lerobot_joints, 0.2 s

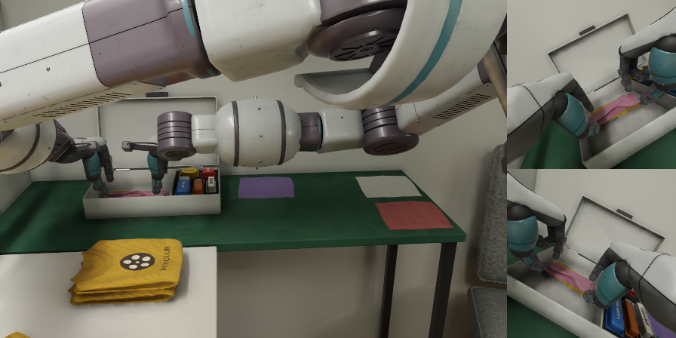R joints 71 2 -78 77 -3 -81 93, 794 217 66, 35 6 -94, 91 -26 32, 13, tips 22 35 153, 23 82 155, 9 55 93. L joints 81 55 -85 75 123 -19 -40, 845 332 66, 20 -29 -94, -83 45 -32, 14, tips 21 -34 154, 23 -82 155, 9 -54 93. Torso joints 516. Base. Camera -345 500 519, 84 -41 -35, -44 -90 -1
{"right_j1.pos": 71.5, "right_j2.pos": 2.1, "right_j3.pos": -77.7, "right_j4.pos": 77.2, "right_j5.pos": -3.1, "right_j6.pos": -80.7, "right_j7.pos": 92.9, "right_grip.pos": 11, "right_thumb_x.pos": 21.5, "right_thumb_y.pos": 34.6, "right_thumb_z.pos": 153.2, "right_index_x.pos": 23.1, "right_index_y.pos": 81.9, "right_index_z.pos": 154.9, "right_middle_x.pos": 8.5, "right_middle_y.pos": 54.6, "right_middle_z.pos": 93.0, "left_j1.pos": 81.2, "left_j2.pos": 54.8, "left_j3.pos": -85.1, "left_j4.pos": 74.7, "left_j5.pos": 122.5, "left_j6.pos": -19.5, "left_j7.pos": -40.0, "left_grip.pos": 12, "left_thumb_x.pos": 21.0, "left_thumb_y.pos": -33.5, "left_thumb_z.pos": 153.7, "left_index_x.pos": 22.9, "left_index_y.pos": -81.7, "left_index_z.pos": 155.0, "left_middle_x.pos": 8.8, "left_middle_y.pos": -54.5, "left_middle_z.pos": 92.9, "t1.pos": 516.0, "forward.pos": 0.0, "left.pos": 0.0, "turn_left.pos": 0.0}

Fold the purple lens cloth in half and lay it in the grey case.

{"right_j1.pos": 72.3, "right_j2.pos": 2.7, "right_j3.pos": -75.9, "right_j4.pos": 79.4, "right_j5.pos": -0.3, "right_j6.pos": -82.4, "right_j7.pos": 91.2, "right_grip.pos": 11, "right_thumb_x.pos": 21.4, "right_thumb_y.pos": 33.5, "right_thumb_z.pos": 153.6, "right_index_x.pos": 22.9, "right_index_y.pos": 82.2, "right_index_z.pos": 154.9, "right_middle_x.pos": 8.5, "right_middle_y.pos": 54.5, "right_middle_z.pos": 93.0, "left_j1.pos": 85.6, "left_j2.pos": 55.8, "left_j3.pos": -88.9, "left_j4.pos": 76.5, "left_j5.pos": 120.3, "left_j6.pos": -21.0, "left_j7.pos": -34.1, "left_grip.pos": 12, "left_thumb_x.pos": 21.0, "left_thumb_y.pos": -33.7, "left_thumb_z.pos": 153.7, "left_index_x.pos": 22.8, "left_index_y.pos": -81.6, "left_index_z.pos": 155.0, "left_middle_x.pos": 8.8, "left_middle_y.pos": -54.5, "left_middle_z.pos": 93.0, "t1.pos": 516.3, "forward.pos": 0.2, "left.pos": -0.1, "turn_left.pos": 0.0}
